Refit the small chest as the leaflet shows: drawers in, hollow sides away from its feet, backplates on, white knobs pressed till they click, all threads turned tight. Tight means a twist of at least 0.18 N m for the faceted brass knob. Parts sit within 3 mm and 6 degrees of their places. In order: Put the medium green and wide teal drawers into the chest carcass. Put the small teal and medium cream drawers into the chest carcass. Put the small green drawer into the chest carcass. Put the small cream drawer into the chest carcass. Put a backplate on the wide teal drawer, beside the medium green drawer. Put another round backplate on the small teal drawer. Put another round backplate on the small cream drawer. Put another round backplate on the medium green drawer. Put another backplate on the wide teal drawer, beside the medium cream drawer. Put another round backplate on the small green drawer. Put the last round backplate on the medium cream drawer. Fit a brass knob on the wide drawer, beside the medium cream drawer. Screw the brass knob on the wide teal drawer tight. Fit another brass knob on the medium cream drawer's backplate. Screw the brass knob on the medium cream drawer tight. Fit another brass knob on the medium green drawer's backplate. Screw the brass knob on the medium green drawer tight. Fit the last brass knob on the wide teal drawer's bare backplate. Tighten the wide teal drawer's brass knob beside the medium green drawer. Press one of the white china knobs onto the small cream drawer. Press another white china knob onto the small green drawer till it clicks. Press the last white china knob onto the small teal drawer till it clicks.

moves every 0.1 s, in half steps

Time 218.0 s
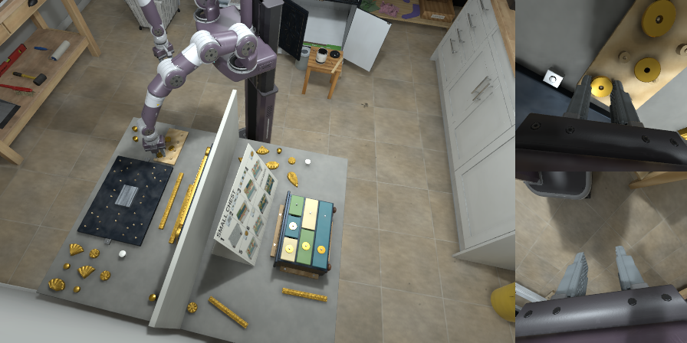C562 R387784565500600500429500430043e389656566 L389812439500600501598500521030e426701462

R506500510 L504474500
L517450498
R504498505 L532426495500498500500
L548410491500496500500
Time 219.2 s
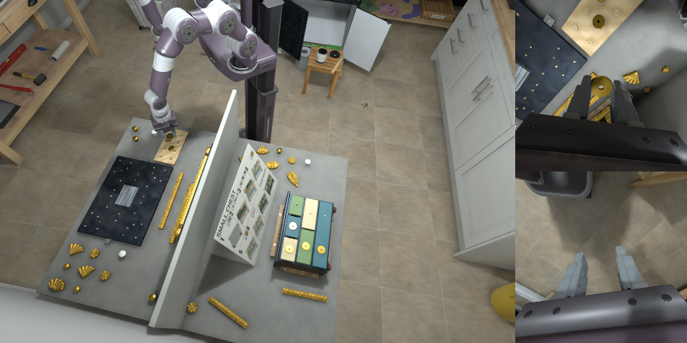C562 R388784567500600500429500430043e389657567 L415762433499600500593501537030e447649462

L554396488501484498500
L554396488501484498500
L552396487501486498500
L552396487501488498500
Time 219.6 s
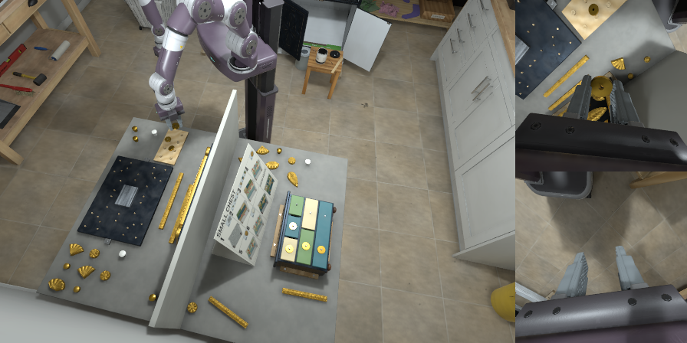C562 R388784567500600500429500430043e389657567 L426741431499600500588501547030e460634467

L552396487501488498500
L550406488501490498500
L541420490501494498500
L526450493
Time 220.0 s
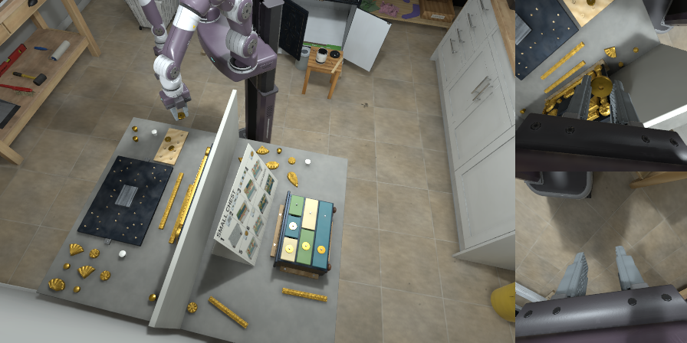C562 R388784567500600500429500430043e389657567 L436721428499600500585501553030e470625474

L510480498
hold
hold
hold
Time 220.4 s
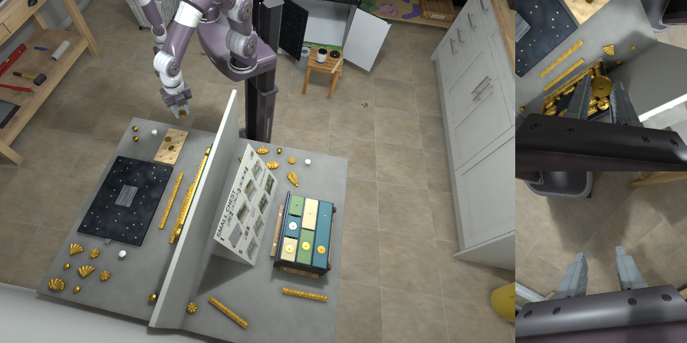C562 R388784567500600500429500430043e389657567 L436719428499600501585500553030e471624475

hold
R504498502
R504498500 L504498502
L504498502
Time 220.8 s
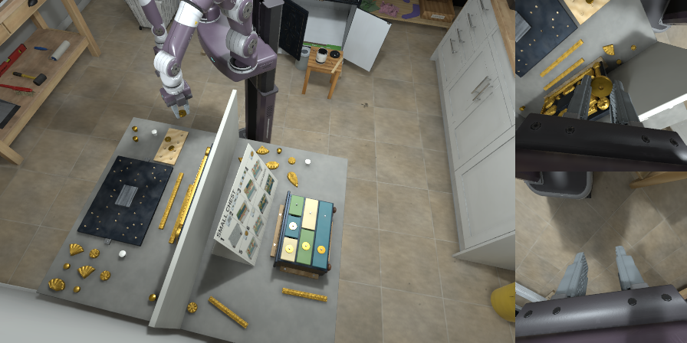C562 R388784567500600500429500430043e389657567 L437719428499600500585500553030e471624475

hold
hold
B499504505
B496514519
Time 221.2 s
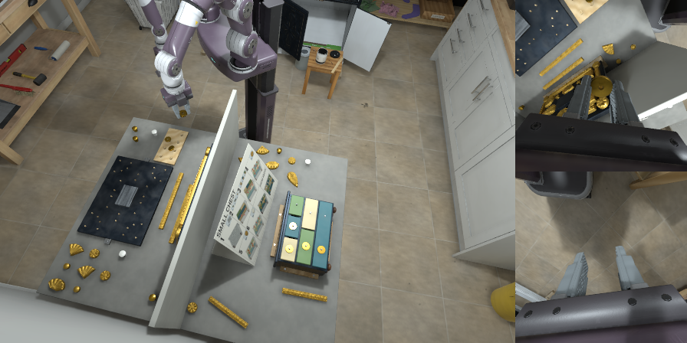C562 R388784565500600500430500429043e389657566 L438719427500600500584500554030e472624474

B492527537
B490534547
B491532544
B494522529
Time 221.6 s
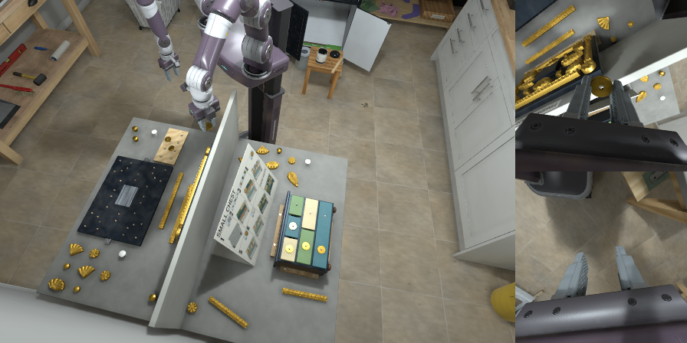C562 R399783543500600500439500421043e398656547 L466720411499600501577500564030e490624465

B497512516
B498514518
B496525533
B495535545
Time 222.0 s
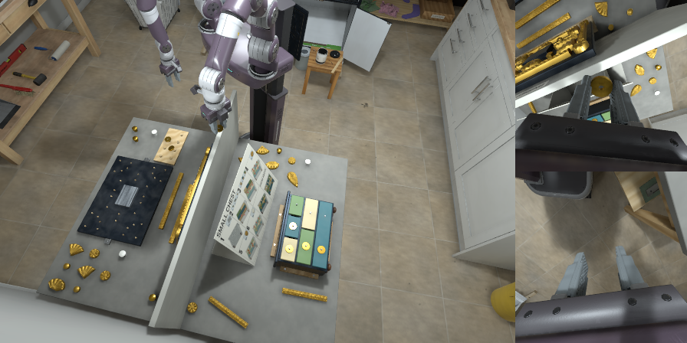C562 R401785534501600499445500417043e402657536 L476718409501600499572500569030e501624460

B495537546
B496528535
B498515518
B499512515
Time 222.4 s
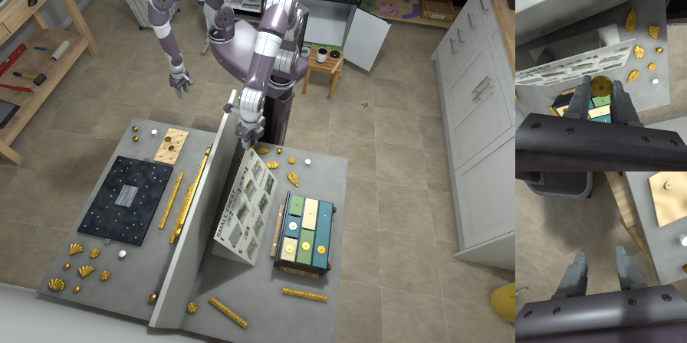C562 R414783515499600501452500412043e412656518 L502720395498600501566500575030e518624453

R478506523 B499521528
B499531543
B499535547
B499531539
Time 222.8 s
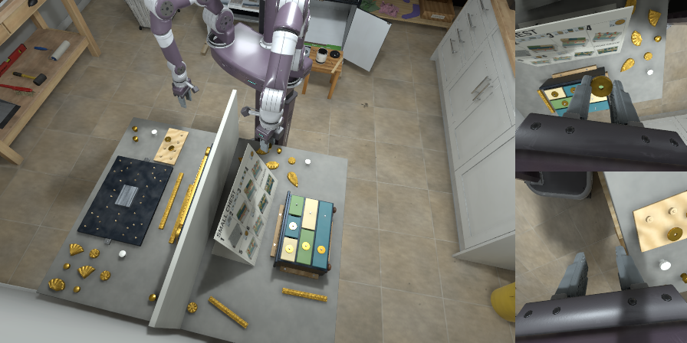C562 R423784497500600500463500407043e422656501 L523719389499600500557500582030e533624447

B499519522
B500512514
B500517522
B500527536
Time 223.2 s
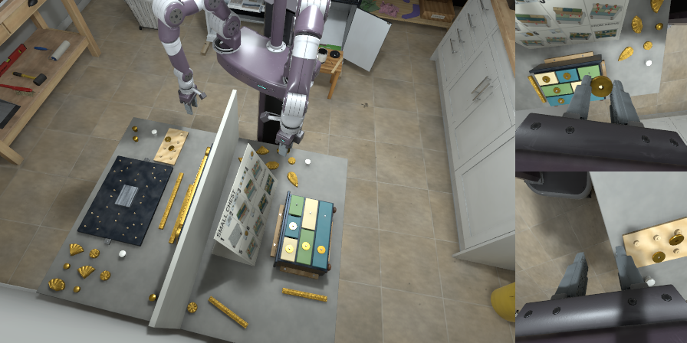C562 R429784490500600499468500405043e429657491 L534718388500600500553500585030e544624445

B500531540
B501524530
hold
hold
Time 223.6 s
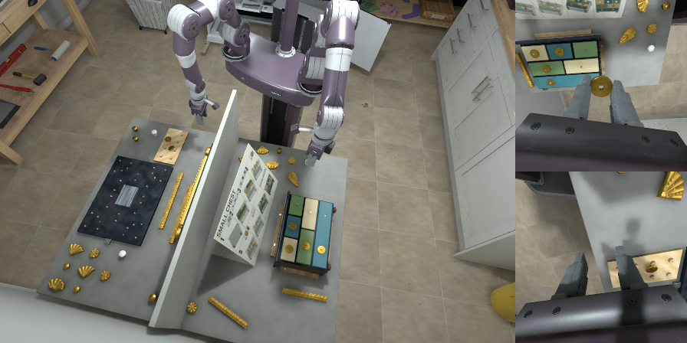C562 R443783474499600501476501403043e441656477 L557721380497600501545500589030e559624441

hold
hold
hold
hold
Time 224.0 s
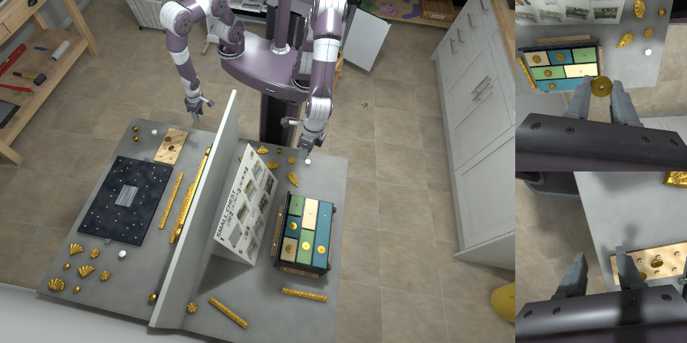C562 R438784478501600500475500403043e440656478 L551718384500600500545500589030e558624441

hold
hold
hold
hold
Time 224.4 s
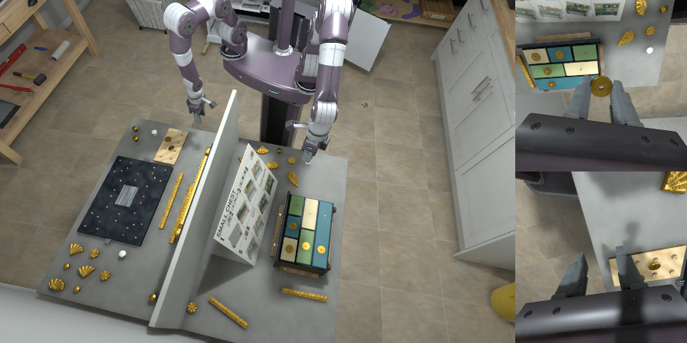C562 R440784477500600500475500403043e440656478 L553719383499600500545500589030e558624441

L506510487500498500500
L526528461500494500500
L538552442500492500500
L543572435499492498500
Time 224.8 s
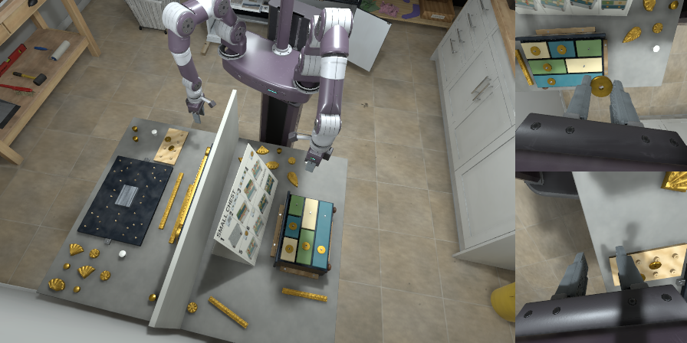C562 R439784477500600500476500403043e440656478 L558727374499600501542499591030e559629433

L541582436499492498500
L538584442497490499500
L536586448497488499500
L537590452496488498500
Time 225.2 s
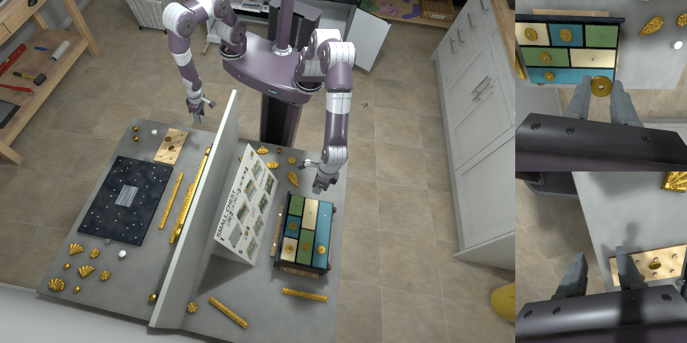C562 R440784477500600500475500403043e440656478 L566745362499600502535499594030e563643417

L541594459496486498500
L542596465497486499500
L546596472497486499500
L547594481497486499500
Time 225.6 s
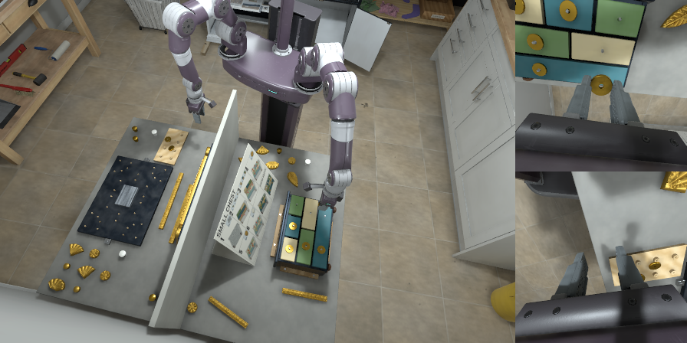C562 R440784477500600500475500403043e440656478 L575766355500600501525499597030e568659406

L541582487497490499500
L529566494497494499500
L515538498
L504512502499498498500
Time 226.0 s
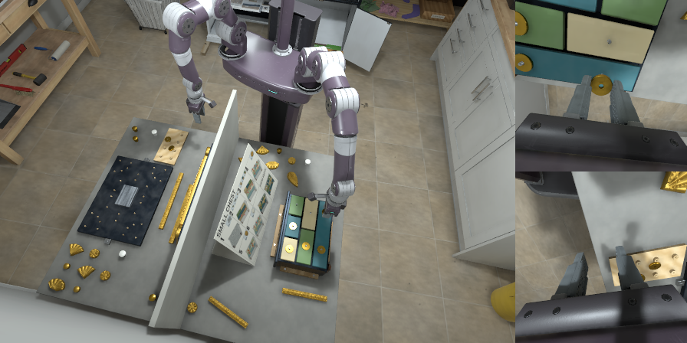C562 R440784477500600500475500403043e440656478 L581778353500600500522500598030e572671402

hold
hold
hold
hold
L500498500
